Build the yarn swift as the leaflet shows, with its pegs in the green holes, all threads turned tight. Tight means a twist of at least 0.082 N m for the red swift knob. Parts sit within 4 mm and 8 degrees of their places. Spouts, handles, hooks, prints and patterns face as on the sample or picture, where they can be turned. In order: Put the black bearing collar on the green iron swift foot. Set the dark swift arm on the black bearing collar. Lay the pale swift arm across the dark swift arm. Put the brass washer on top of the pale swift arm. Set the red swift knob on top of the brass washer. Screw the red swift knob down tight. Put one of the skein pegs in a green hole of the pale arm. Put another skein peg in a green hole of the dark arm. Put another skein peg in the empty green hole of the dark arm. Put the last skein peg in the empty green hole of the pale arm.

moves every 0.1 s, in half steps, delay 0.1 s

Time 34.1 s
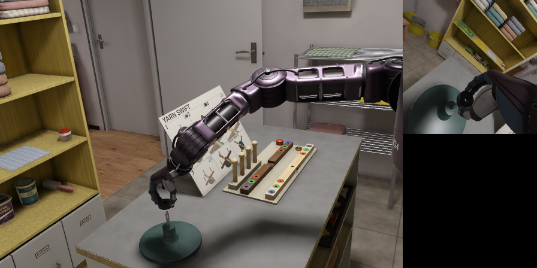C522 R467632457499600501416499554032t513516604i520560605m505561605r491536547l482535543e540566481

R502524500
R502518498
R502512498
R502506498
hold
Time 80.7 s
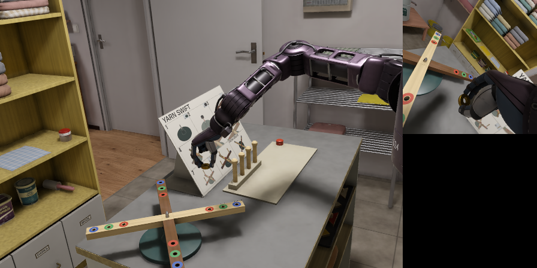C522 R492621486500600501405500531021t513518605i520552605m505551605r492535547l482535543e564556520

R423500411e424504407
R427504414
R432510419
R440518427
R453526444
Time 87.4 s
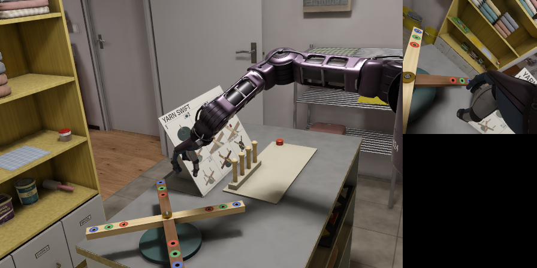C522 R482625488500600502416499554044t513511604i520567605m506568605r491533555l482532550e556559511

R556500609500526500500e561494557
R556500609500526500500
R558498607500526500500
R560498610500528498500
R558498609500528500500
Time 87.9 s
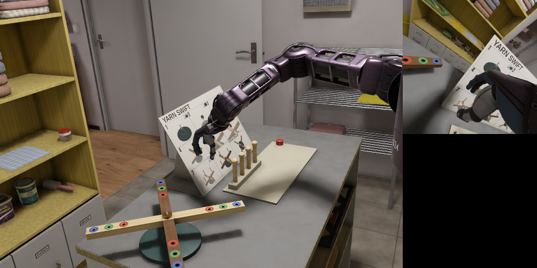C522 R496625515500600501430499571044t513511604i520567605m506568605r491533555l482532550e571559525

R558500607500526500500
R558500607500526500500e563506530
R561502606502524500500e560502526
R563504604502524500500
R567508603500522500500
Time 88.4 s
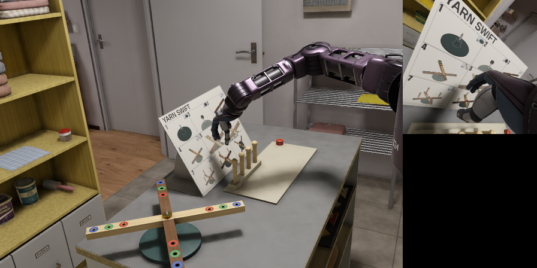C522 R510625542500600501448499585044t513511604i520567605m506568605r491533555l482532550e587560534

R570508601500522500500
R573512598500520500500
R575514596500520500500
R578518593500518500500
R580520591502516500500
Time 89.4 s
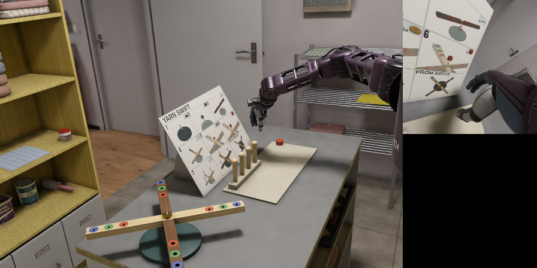C522 R547634589500600500474500597044t513511604i520567605m506568605r491533555l482532550e611566539

R586540566500506500500
R574544555
R563546547502504500500
R542548532
R525546518
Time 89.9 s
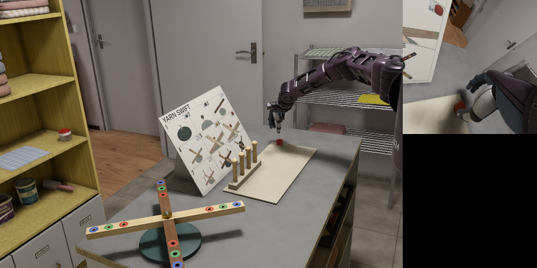C522 R567645605500600499478500598044t513511604i520567605m506568605r491533555l482532550e613568539

R507532504
R502516498
hold
hold
hold
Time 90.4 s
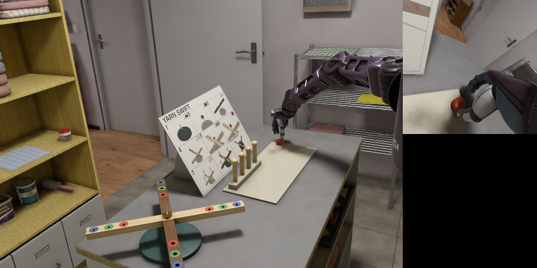C522 R570652608500600500479500598044t513511604i520568605m506568605r491533555l482532550e608571539

R499498494
hold
hold
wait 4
R499498494
hold
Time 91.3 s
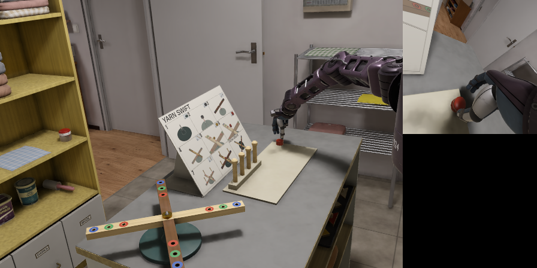C522 R570652608500600500479500598044t513511604i520568605m506568605r491533555l482532550e608571539

R499498494
hold
hold
R502510492
R502522492500500498500
R502530492
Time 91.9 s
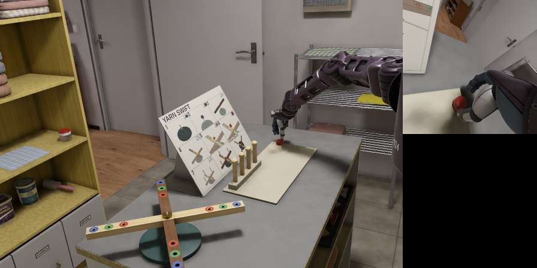C522 R570654607500600500479500598044t513511604i520568605m506568605r491533555l482532550e608571539

R499528494
R501518494
hold
hold
hold
Rt500506500i500495500m500495500
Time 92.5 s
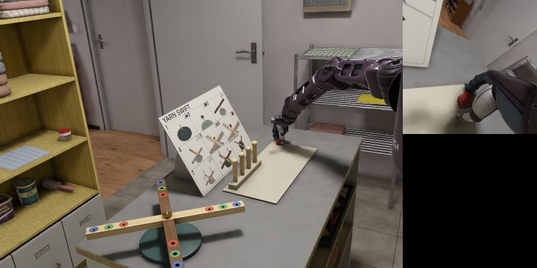C522 R570659607500600500479500598044t513511604i520568605m506568605r491533555l482532550e604574538

hold
Ri500495500m500495500
Rt500504500i500495500m500495500
Rt500504500i500495500m500495500
Ri500495500m500495500
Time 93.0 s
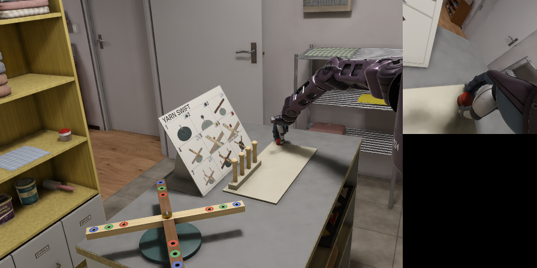C522 R570659607500600500479500598031t513518605i520561605m505561605r491533555l482532550e604574538

Rt500504500i500494500m500495500
Rt500499500i500494500m499500500
Rt500505499i500498499m500498499
Rt501512497i499496498m500496498r500501498l500501498
Rt501516496i499496498m500494498r500500497l501500498
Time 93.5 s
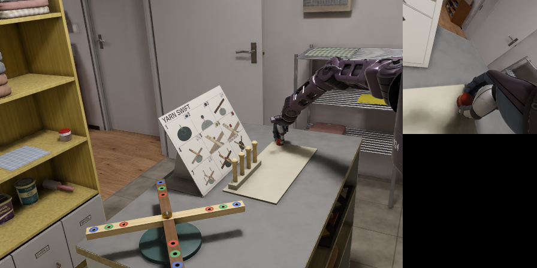C522 R570659607500600500479500598027t513518605i520556606m505558605r491533555l482532550e604574538

Rt501513497
Ri499494499r500500498l501501498
Rm500494498r500500498l501500498
Rt501513497r500500498
Ri499493498m500493498r500500498l500500498
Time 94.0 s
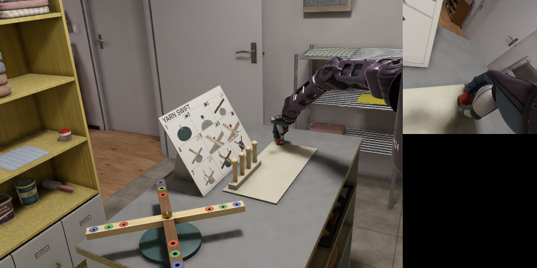C522 R570659607500600500479500598025t513520604i520557605m505558605r492534552l483533547e604574538

hold
R501494496r500500498l500500498
R501484496e516496502
R499468496m500494498r500501498l500501498e528486504
R501444494
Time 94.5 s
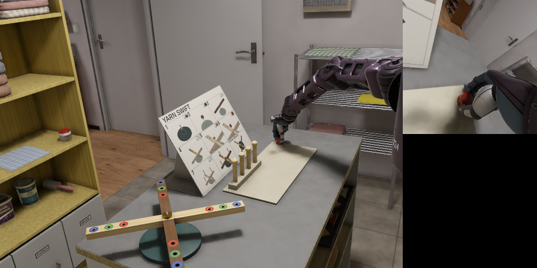C522 R570657607501600500479500598025t513520604i520556605m505557605r492533549l482533544e605574538

R501424494
R501410494
R501402496t501514497m500493498r500501499l500501499
R501404496t501516496i499493498
R499414496t502518495i499492498m500492497
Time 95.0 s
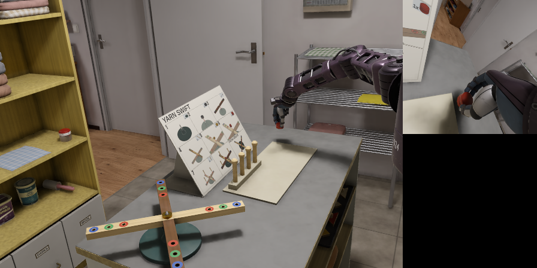C522 R570638607500600500479500598025t513520604i520556605m505557605r492535548l482535543e618567539

R499436496r500501499
R499456496
R498478498
R498490498
hold
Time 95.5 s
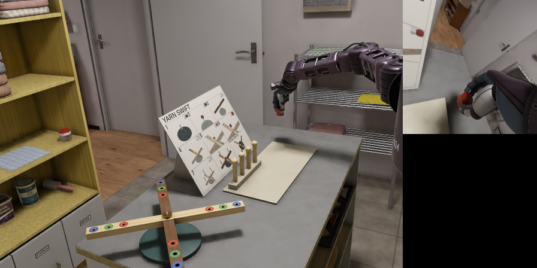C522 R570626606501600500479500598024t513520604i520557605m505558605r492536547l482535542e624564539

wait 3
R498500498
hold
R498500498
hold
hold
R500482498
R498464498
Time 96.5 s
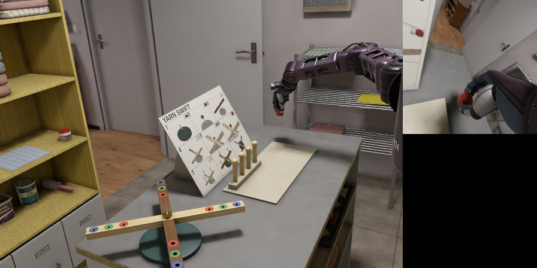C522 R570626607500600500479500598024t513520604i520557605m505558605r492536547l482535542e624564539

R499444496
R501434496
R501440496
R498456498
R498476498
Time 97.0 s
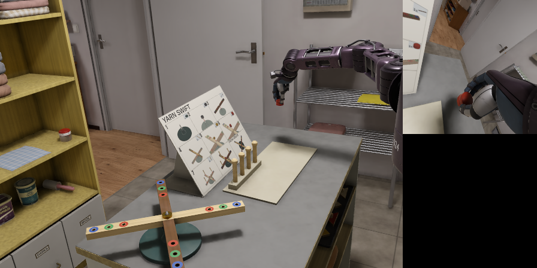C522 R570614606500600500479500598024t513520604i520557605m505558605r492536547l482535542e626563539

hold
hold
hold
B502503503
B508513514
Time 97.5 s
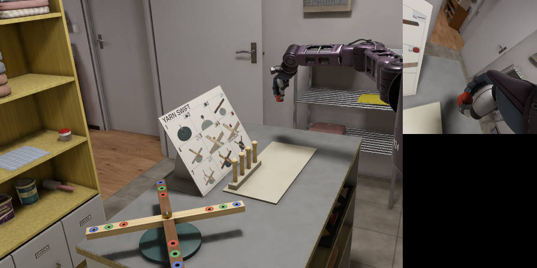C522 R570611606500600500479500598024t513520604i520557605m505558605r492536547l482535542e626563538

B515527528
B521539540
B525548548
B527550551
B526547549
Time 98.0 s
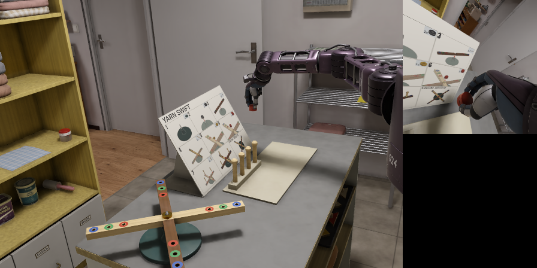C522 R535611579500600500466500594024t513520604i520557605m505558605r492536547l482535542e605563522

B522539541
B515528529
B508514515
hold
hold
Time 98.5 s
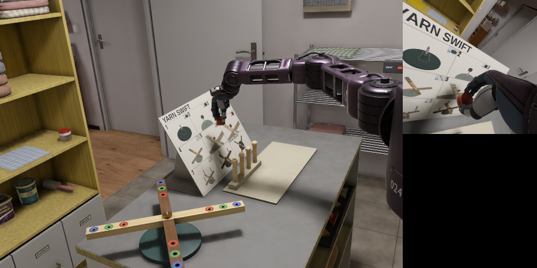C522 R508610552501600501456500590024t513520604i520557605m505557605r492536547l482535542e580563500

hold
hold
hold
hold
hold
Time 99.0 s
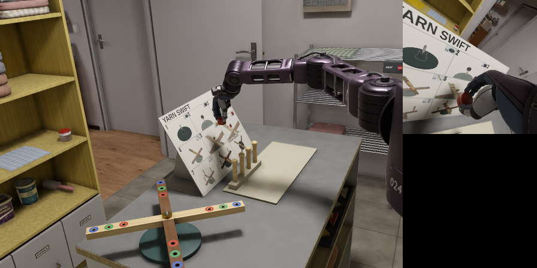C522 R509611553500600500456500590024t513520604i520557605m505558605r492536547l482535542e581563501

hold
hold
hold
R499478494
R498462489500496500500
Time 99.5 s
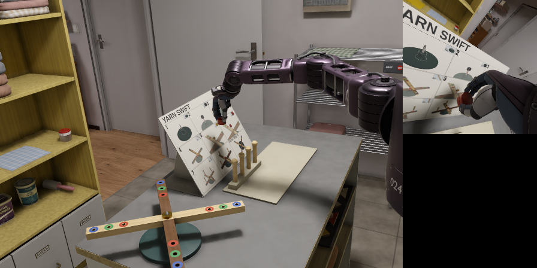C522 R509611553500600500456500590024t513520604i520557605m505557605r492536547l482535542e580563501

R488460471500484500500
R479472448500470500500
R470486432500462500500
R469498426500460500500
R469506426500458500500
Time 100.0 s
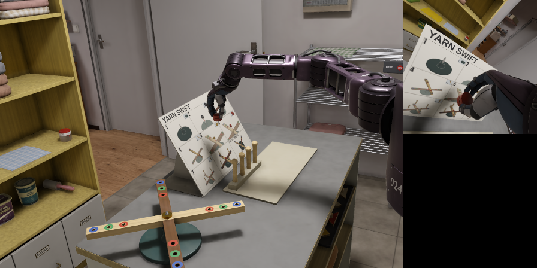C522 R505604543500600500439500579024t513520604i520557605m505558605r492536547l482535542e583562501

R469510426500458500500
R469510426500458500500
R469510426498458500500
R469510426498458500500
R467510425500458500500
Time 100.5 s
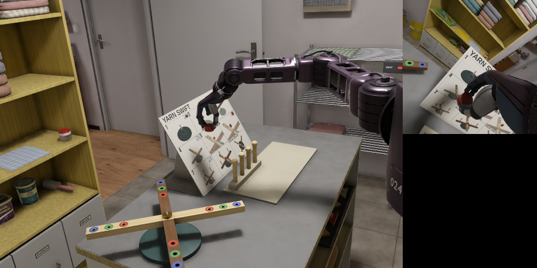C522 R498607526500600501415500553024t513520604i520557605m505558605r492536547l482535542e584562501

R469510426500460500500
R469510426500460500500
R469512428500460500500
R469512428500458500500
R469510428498458500500
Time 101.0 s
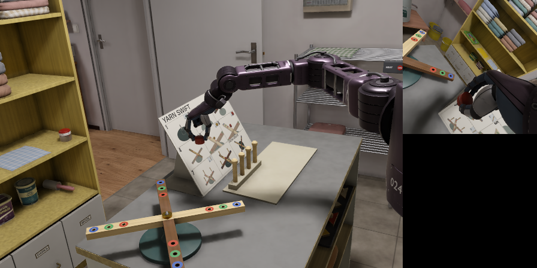C522 R490609508500600501402500521024t513520604i520557605m505558605r492536547l482535542e580562501

R469510426498458500500
R469510426500460500500
R469510426500460500500
R471510426500458500500
R471510426500458502500
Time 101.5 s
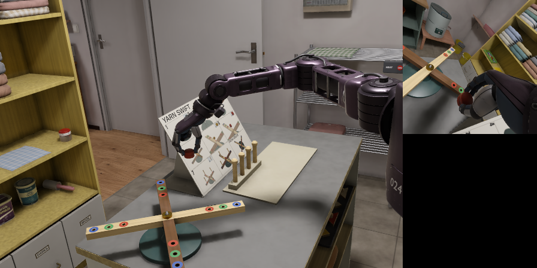C522 R482612491500600501401500486024t513520604i520557605m505557605r492536547l482535542e572563499

R471510428500458502500
R469510428500460500500
R469512428500460500500
R469512426500460500500
R472514430500460500500e447504478
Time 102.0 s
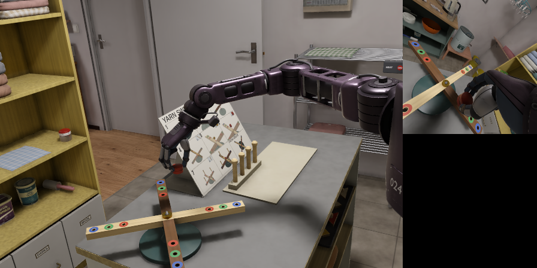C522 R475615473500600501412500453024t513520604i520557605m505557605r492536547l482535542e561565496

R474516433500462500500e446504476
R475524437500466500500m499491497e448504474
R478530444500470500500
R486538462500478500500
R493540478500488500500
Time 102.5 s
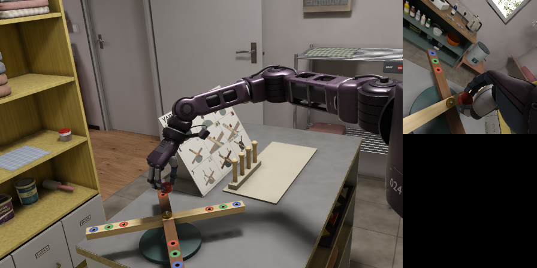C522 R468621458500600501429500430024t513520604i520557605m505557605r492536547l482535542e548566490

R498530489
R501514494
R502504498
R502500498
hold
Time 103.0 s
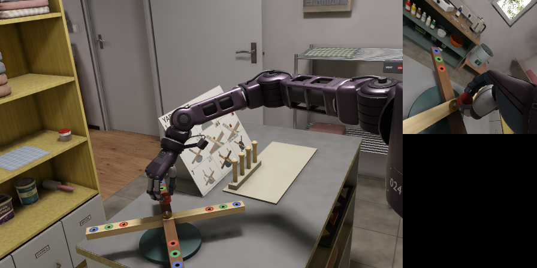C522 R468627457500600500431500427024t513520604i520557605m505557605r492536547l482535542e545569488

hold
hold
hold
R502498498
hold
R502498498
Rt500517496
R502498498
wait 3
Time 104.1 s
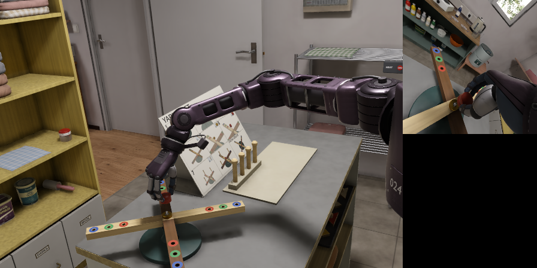C522 R468626457500600501431500427024t513520605i520556605m505557605r492536547l482535542e546569488

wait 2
R501510496
R501522496502498502500
R501530496
R500528498
R500524498
R503518497
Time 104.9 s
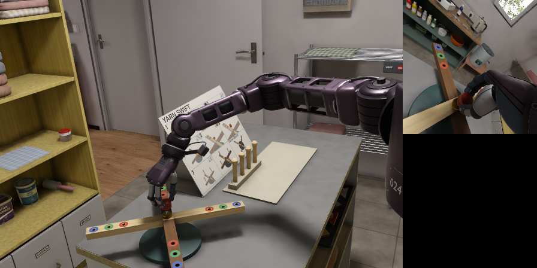C522 R467631457499600501432500427024t513520605i520556605m505557605r492536547l482535542e545571488

R503514497
R502510498
R502506498
hold
hold
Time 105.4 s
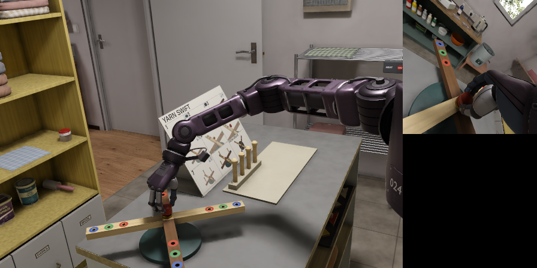C522 R467635457499600501432500427024t513520605i520556605m505557605r492536547l482535542e544572487

Rt501509498i499496499m500495498
Rt501500500i500499500m500499500
Rt500498500i500502500m500502500
Rt500496500i500504500m500504500
Rt500494500i500507500m500507500r500500501l500500501
Rm500507500r500498505l501498504
Rt500497500m501503500r500499504l500499503
Rr500498504l501498505
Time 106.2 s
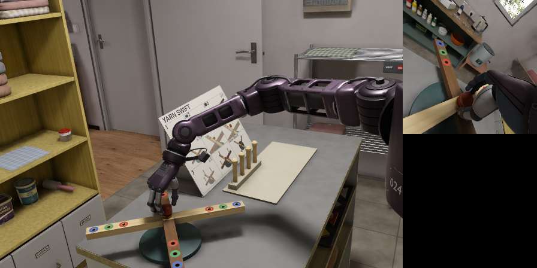C522 R468635457499600501432500427039t513514605i520564605m505565605r492535549l482534545e545572487

Rr500499504
Rt500501500r500499504l500499503
Rr500500503
Rl500500501
Rl500500501
R501500496
R501498488
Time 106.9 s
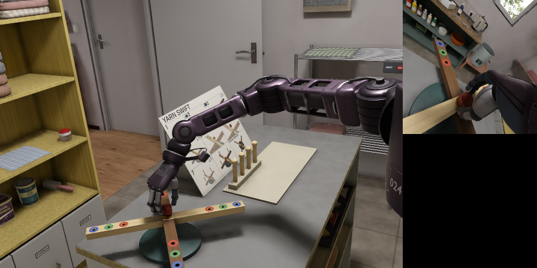C522 R468635457499600501432500427038t513514605i520564605m505565605r492534555l482532549e545572487

R499498477
R499498469
R498500465
R489498465
R480498469
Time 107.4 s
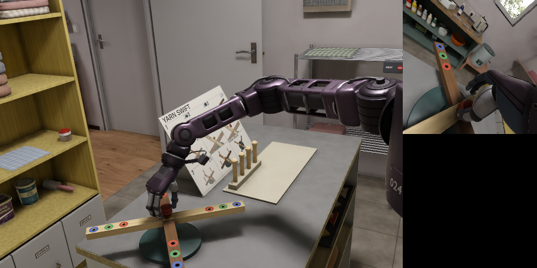C522 R467635452499600501432500427042t513511605i520564605m505565605r492534555l482532550e543572486

R469498481t498505499
R464500496t497505499
R467500511t495504499
R474500525t493501500
R488500534t494498500
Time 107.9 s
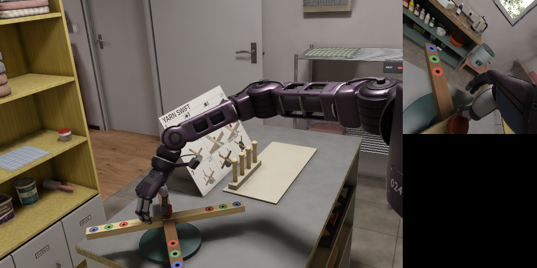C522 R460635448499600501432500427034t516518604i520564605m505565605r492534555l482532550e537574481

R502500535t496495501
R518500531t498494501
R528498523t500493501
R535498510t501494500
R538498496t503496500
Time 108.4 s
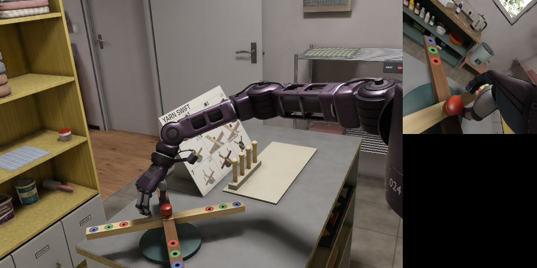C522 R461635456499600501432500427037t508516604i520564605m505565605r492534555l482532550e539574483

R533498483t504498500
R525498471e512488511
R510498465t503501500
R498500465t502503500
R482500469
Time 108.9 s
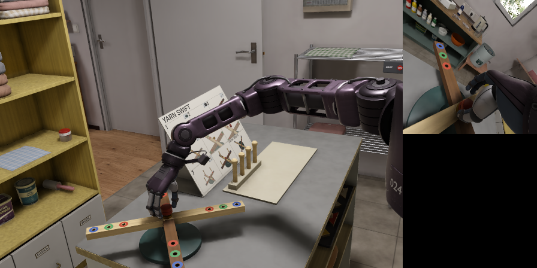C522 R467635452499600501432500427042t512510604i520564605m505565605r492534555l482532550e543572486

R473500476t500505500
R467498491
R466500505t496505500
R471500522t494503500
R481500531t493500500
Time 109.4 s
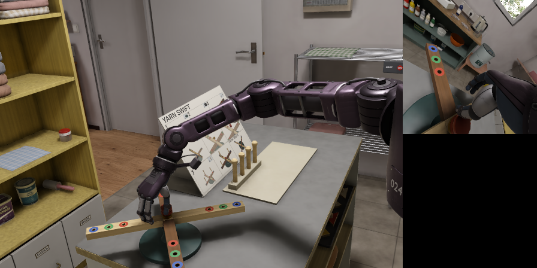C522 R461635448499600501432500427036t518517604i520564605m505565605r492534555l482532550e538573482

R498500536t494497500
R513500536502500500500t496494501
R526500528t498493501
R533500516t500492501
R537498500t502495500
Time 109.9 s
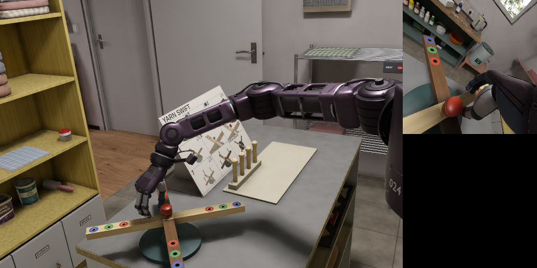C522 R460636456499600502432500427036t509517605i520564605m505565605r492534555l482532550e539574482

R536498487t503497500
R526498475t504499500
R516500467
R500500463t503502500
R487498466
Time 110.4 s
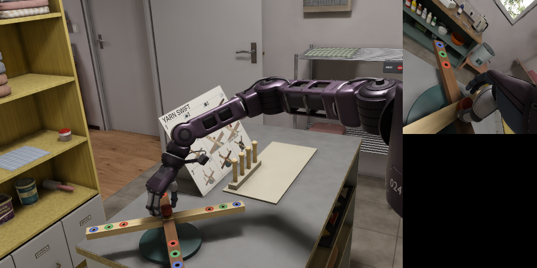C522 R467636453499600502432500427042t512510605i520564605m505565605r492534555l482532550e544573486

R475498474t501504499e476498480
R469498485t499505499
R467500501t497506499
R470500516t494504500
R479500528t493501500
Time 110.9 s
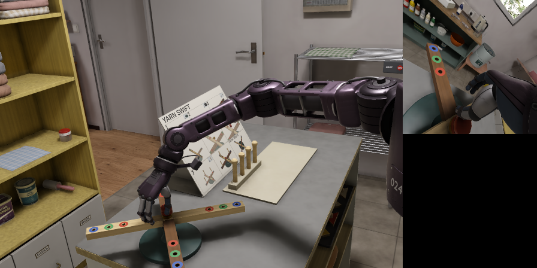C522 R462636448499600502432500427037t518515604i520564605m505565605r492534555l482532550e538573482

R492502537t493498500
R508502537t495495501
R522500531t497493501
R533498520t500492501
R537498508t502493501
